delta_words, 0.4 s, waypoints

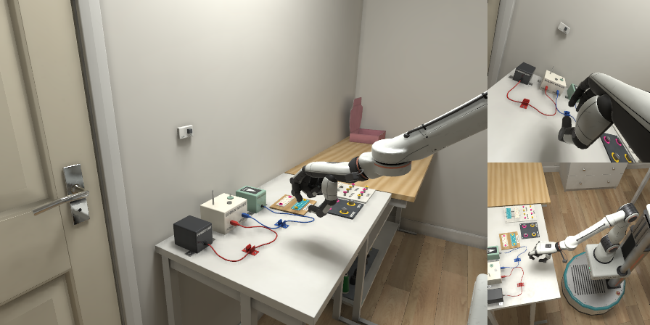R 176 390 847, -32 93 19, -58 -35 73, 15, tips 24 41 155, 25 92 157, 9 62 105, -14 57 94, -31 56 85. Base. Camera 528, 0 28 96, 100 2 0

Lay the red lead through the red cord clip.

done
